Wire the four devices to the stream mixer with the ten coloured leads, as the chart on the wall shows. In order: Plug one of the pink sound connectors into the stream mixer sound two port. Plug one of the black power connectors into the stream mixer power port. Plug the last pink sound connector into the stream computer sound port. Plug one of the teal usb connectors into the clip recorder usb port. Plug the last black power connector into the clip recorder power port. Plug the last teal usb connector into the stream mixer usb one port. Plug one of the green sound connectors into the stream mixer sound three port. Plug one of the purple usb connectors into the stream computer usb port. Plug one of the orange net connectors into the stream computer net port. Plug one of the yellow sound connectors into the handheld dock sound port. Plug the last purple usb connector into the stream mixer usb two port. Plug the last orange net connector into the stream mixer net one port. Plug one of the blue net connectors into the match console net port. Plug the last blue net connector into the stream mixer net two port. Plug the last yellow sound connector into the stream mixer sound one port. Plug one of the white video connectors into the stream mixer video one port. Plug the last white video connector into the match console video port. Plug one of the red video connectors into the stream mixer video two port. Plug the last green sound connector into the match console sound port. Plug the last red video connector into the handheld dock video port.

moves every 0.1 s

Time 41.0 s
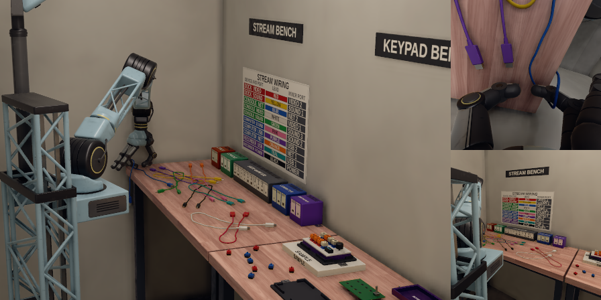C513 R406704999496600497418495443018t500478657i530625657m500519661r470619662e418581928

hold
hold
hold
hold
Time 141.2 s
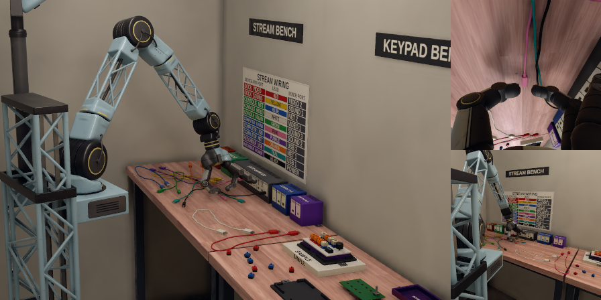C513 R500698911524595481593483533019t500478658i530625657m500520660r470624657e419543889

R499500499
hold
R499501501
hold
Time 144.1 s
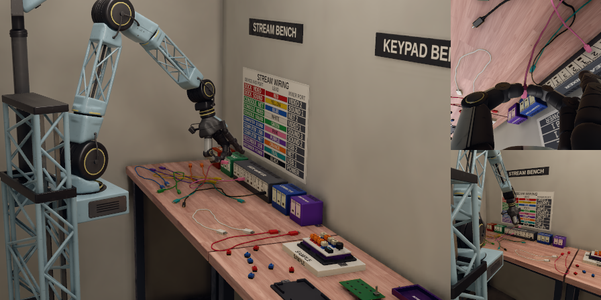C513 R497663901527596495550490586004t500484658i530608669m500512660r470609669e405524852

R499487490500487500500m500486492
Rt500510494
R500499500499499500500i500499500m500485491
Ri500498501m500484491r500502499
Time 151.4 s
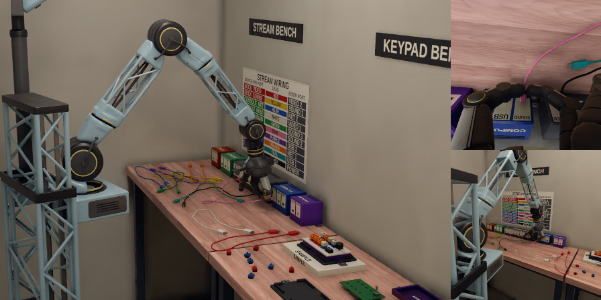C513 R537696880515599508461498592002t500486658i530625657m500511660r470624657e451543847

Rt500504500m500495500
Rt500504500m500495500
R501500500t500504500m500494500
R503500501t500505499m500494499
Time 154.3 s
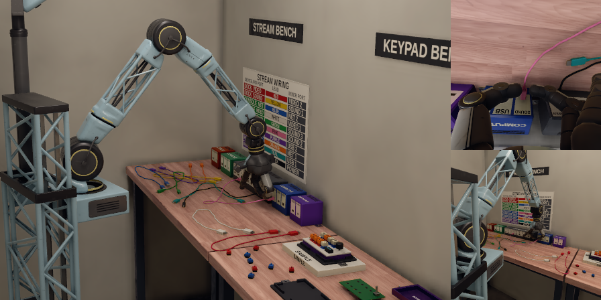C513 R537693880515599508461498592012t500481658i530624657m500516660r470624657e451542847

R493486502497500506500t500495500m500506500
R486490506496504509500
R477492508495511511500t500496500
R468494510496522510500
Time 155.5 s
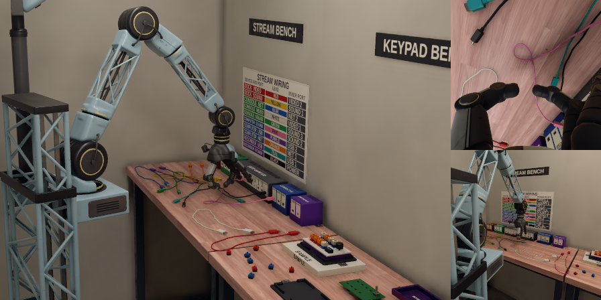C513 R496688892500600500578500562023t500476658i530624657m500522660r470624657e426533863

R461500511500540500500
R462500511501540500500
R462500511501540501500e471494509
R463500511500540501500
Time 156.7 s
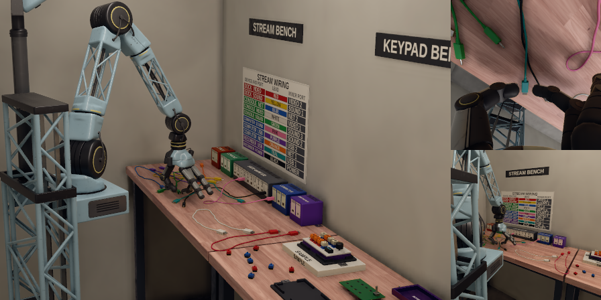C513 R457697904500600500585500447023t500476658i530624657m500522660r470624657e401530875

R498503500
hold
hold
hold
R500501500498500501500
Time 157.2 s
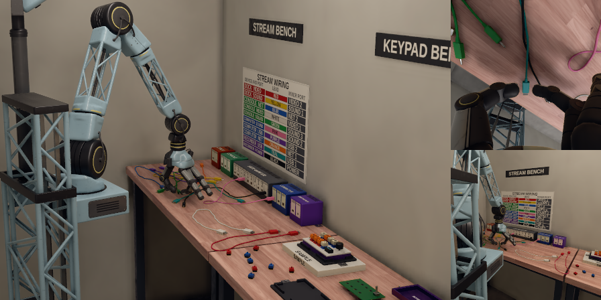C513 R457698904500600500585500447023t500476658i530624657m500522660r470624657e401530875

R500502500496500501500
R501504501493500502500
R500505500490500503500
R501506501488499503500
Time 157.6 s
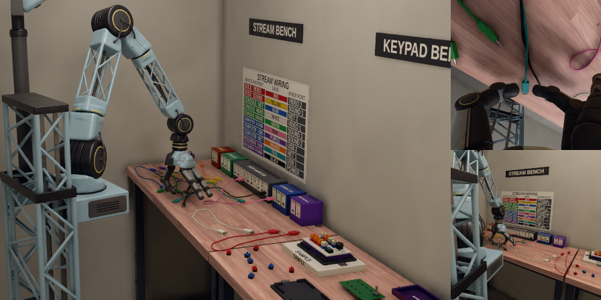C513 R457699904496599489585497447023t500476658i530624657m500522660r470624657e400534882

R500506501488499503500
R500506500490499503500
R501506500492499502500
R501509500495499501500
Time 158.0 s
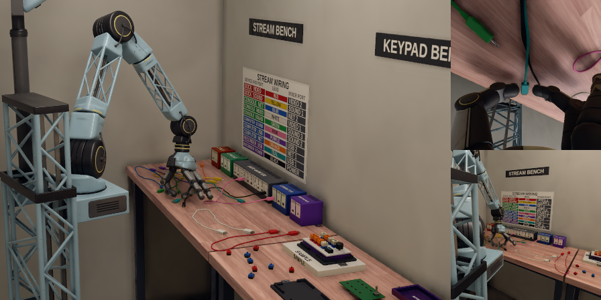C513 R457702904493597475586493449023t500476658i530624657m500522660r470624657e400540893

R500511500
R500509500499500500500
hold
hold
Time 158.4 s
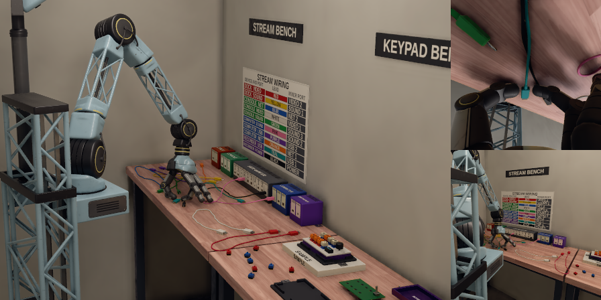C513 R457705904493596474586492449023t500476657i530624657m500522660r470624657e400542897

Rt500503501m500498500
Rt500506500m500495500
Rt500506500m500495500
Rm500495500
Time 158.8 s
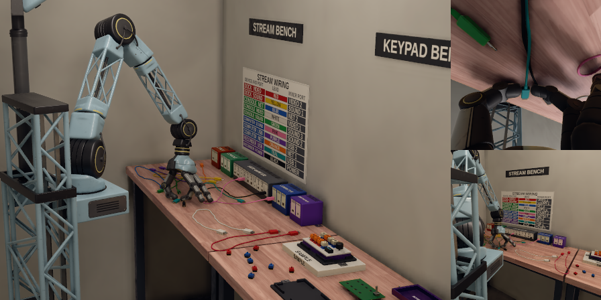C513 R457705904493596474586492449014t500481658i530624657m500518660r470624657e400542896

Rt500503500m500495500
Rt500498500m500499499
Rt500505497i500497503m500489494r500497503
Rt500512493i500493506m500479487r500494505
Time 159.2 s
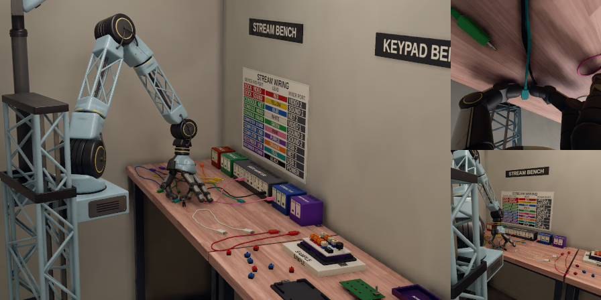C513 R457705904493596474586492449010t500481658i530623658m500515659r470623658e400542896

R500498500t500517490i500493506m500473483r500493506
R500492500i500492506m500475484r500492506
R500485500t500517490i500492506r500492506
R500478499i500492506m500474483r500492506
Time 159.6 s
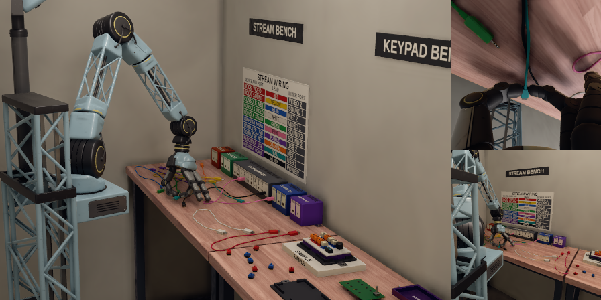C513 R457700904494596474586492450009t500482658i530614666m500514660r470614666e399541894

R500475499i500492505r500492505
R500478500i500492505r500492505
R500484500i500492505r500492505
R500491500i500492505r500492505
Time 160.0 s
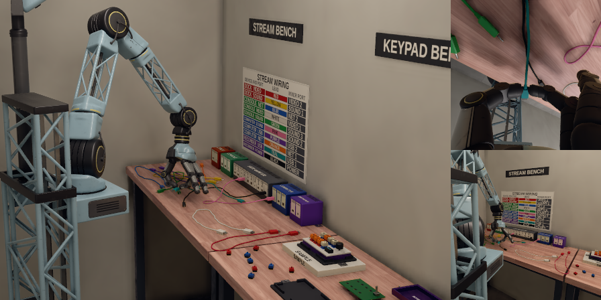C513 R457692904494596474586492449009t500482658i530604672m500514660r470604672e396536888

Ri500493504r500492504
hold
hold
R502496500500500503500r500497501
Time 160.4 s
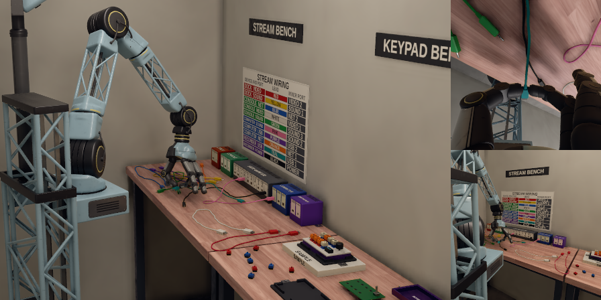C513 R457692904493596474586492450009t500482658i530599675m500514660r470597675e396536887

R505492499501498505500
R521490496501487505500
R537491493500475503500
R549493491500466501500
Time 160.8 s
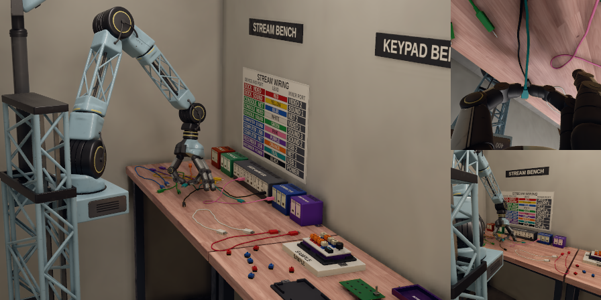C513 R467688902493596473596498471009t500482658i530599675m500514660r470595676e401535885

R554495489500462500500
R554496483500462499500
R553496478500463499500
R549497469500467499500
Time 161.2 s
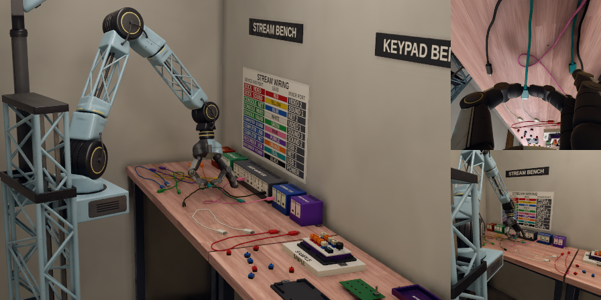C513 R489686894507596473597499524009t500482658i530599675m500514660r470595676e410536882

R545497462500470499500
R539499456500474499500
R535499453500477498500
R532499452500480498500e514495477
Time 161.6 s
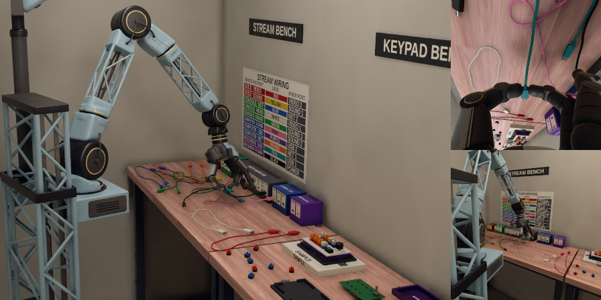C513 R505686876517596478582499557009t500482658i530599675m500514660r470595676e418533872

R530499454500481499500e514497479
R529499456500481499500e515498479
R529499456500482499500e515499481
R528499458499482499500e515500484
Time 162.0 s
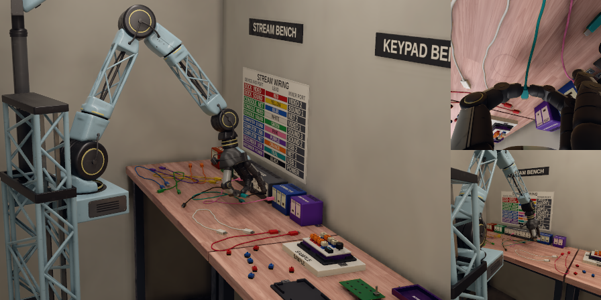C513 R517686858522596484564498577009t500482658i530599675m500514660r470595676e424532863

R527499462499481499500e515501483
R526499465499480499500e516501480
R524500471500478499500e516501478
R521501478500477500500e515501476
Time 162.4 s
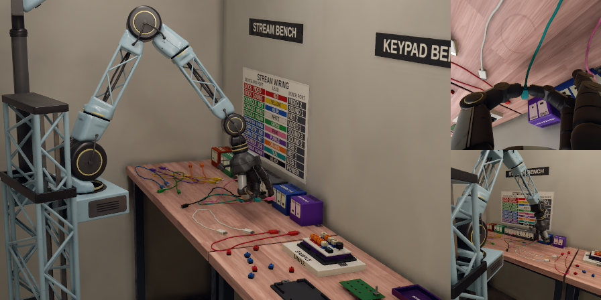C513 R527686845526596491539498592009t500482658i530599675m500514660r470595676e431533855

R519502483500476500500e515502475
R518502484500476499500e515502474
R518502488500475499500e515502474
R516503493500474499500e515503475
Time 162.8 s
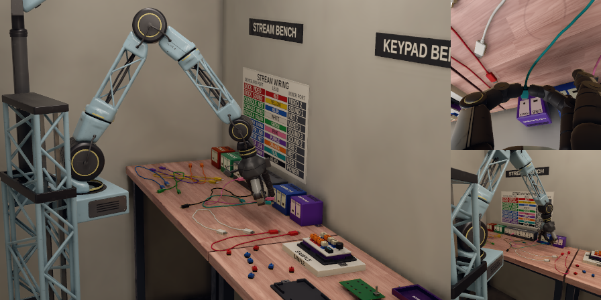C513 R535687839528596500505498600009t500482658i530599675m500514660r470595676e437534844

R515504497500473500500e515505477
R518506498500473500500e518508478
R524512501500474500500e527513477
R528517503500478499500e531517477
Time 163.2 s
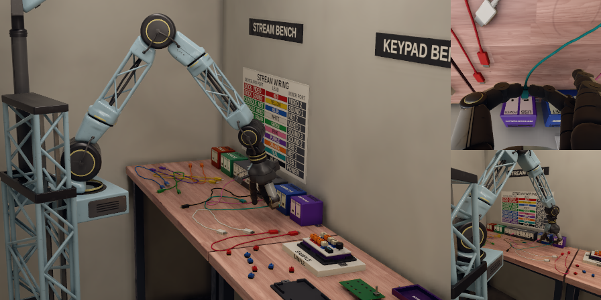C513 R543691840525596510468498595009t500482658i530599675m500514660r470595676e446538836

R523517505500487499500e526516483
R514512505
R506505503
R502502501
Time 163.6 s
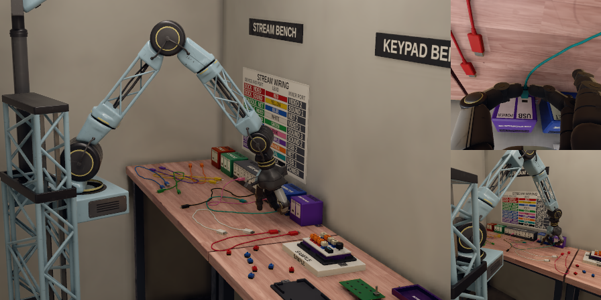C513 R549695841525596512461499592009t500482658i530599675m500514660r470595676e453542832

hold
hold
hold
hold
R503500502500499500500
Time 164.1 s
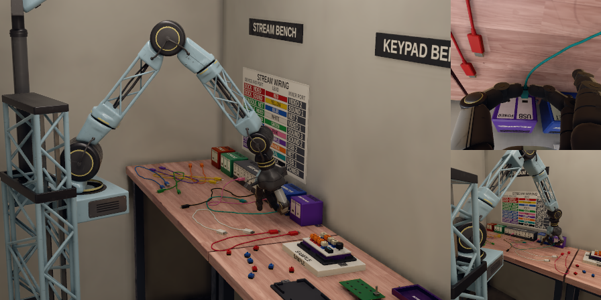C513 R549696841525596512461499592009t500482658i530599675m500514660r470595676e454542831

R507501504
R508503505
R507503504499499499500
R505501503
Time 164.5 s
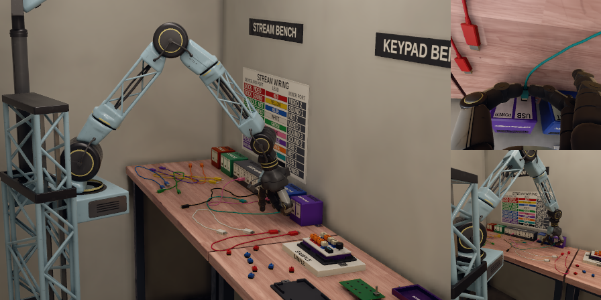C513 R552697843526596512459500591009t500482658i530599675m500514660r470595676e456544832

R503500502
R503501501
R503501501
R503501501
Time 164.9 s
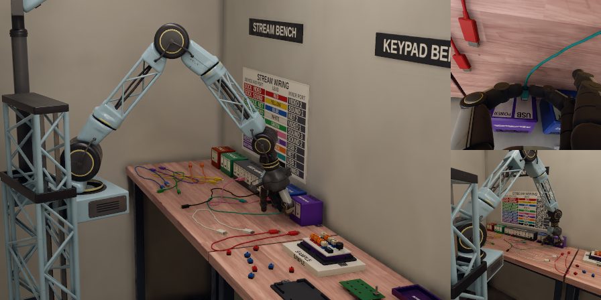C513 R553697843526596512459500591009t500482658i530599675m500514660r470595676e456545833

R503500501
R503500501
R503500502
R503500502
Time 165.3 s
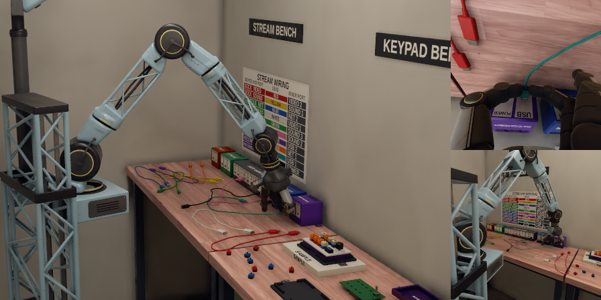C513 R554697843526596512459500591009t500482658i530599675m500514660r470595676e457545833

hold
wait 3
R501499500t500509495m500485492
Rt500501500m500499500
R500499500t500499500m500501500
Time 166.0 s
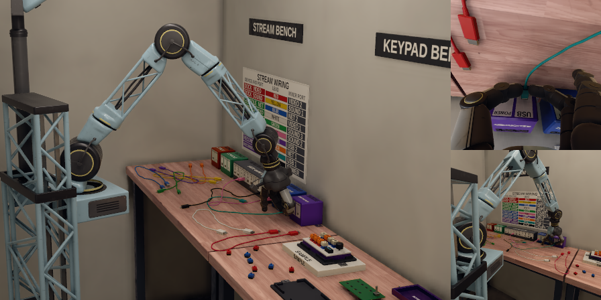C513 R554697843526596512459500591009t500482658i530599675m500515660r470595676e457545833

Rt500499500
Rt500499499m500500499
Rt500498499m500500499
R500499500500501502500
R498499500500501503500m500501500
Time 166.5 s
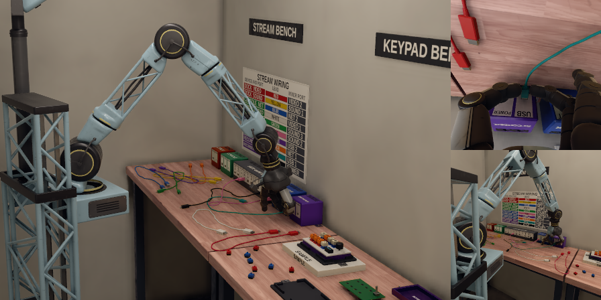C513 R553696843525596512459500591013t500480657i530599675m500516660r470595676e457545833

R498499500499501503500
R497500500499501503500
R497500500499500503500t500501500
R497500500499500503500i500511494r500512494
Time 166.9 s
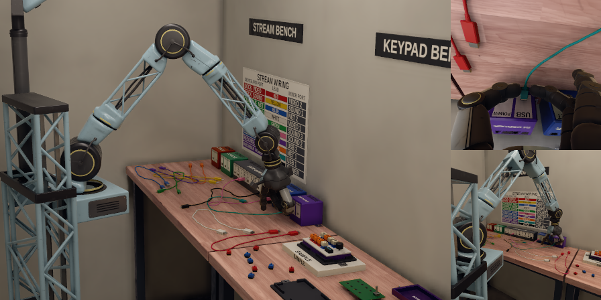C513 R552696843521597510460499592014t500479657i530599675m500517660r470595676e457545835

R497499500499501504500i500516490r500517491
R498499500499501504500i500519487r500517490
R498500500499500503500t500500501i500515488r500516489
R498500500499500502500i500511491r500513490
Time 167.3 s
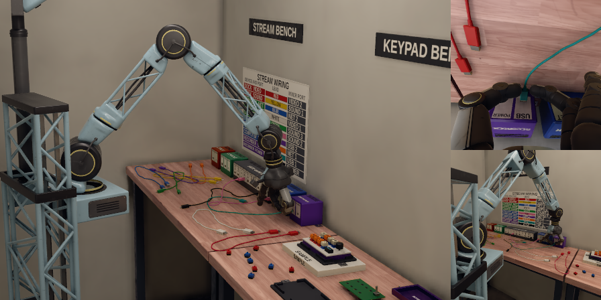C513 R551696843516598509461498592014t500480657i530618663m500517660r470614665e458546837

Rr500510492
R500500500500500501500r500506495
R500500499i500502499
Rt500504500m500497500
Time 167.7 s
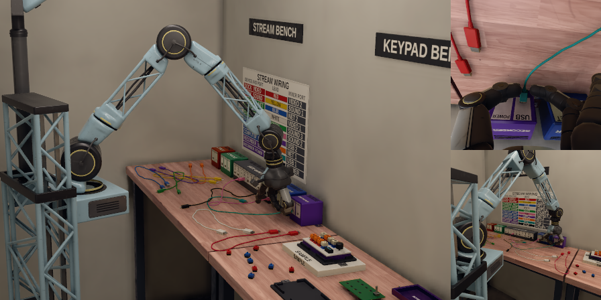C513 R551696843515598509461498592014t500480658i530624657m500517660r470624657e458546838

Rt500505500m500495500
Rt500505500
Rt500504500m500495500
Rt500504500m500495500
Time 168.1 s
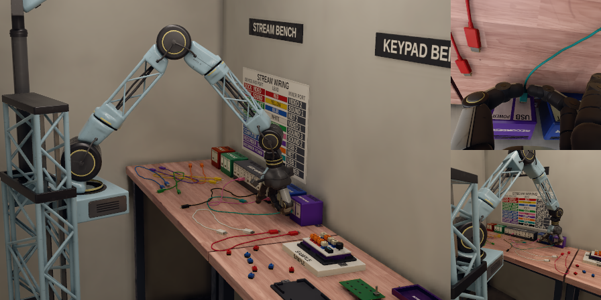C513 R551696843515598509461498592004t500485658i530623659m500512660r470624657e458546838

Rt500504500m500495500
Rt500504500m500496500
Rt500500499m500499499
R501500501t500502498i500501499m500496498r500498502
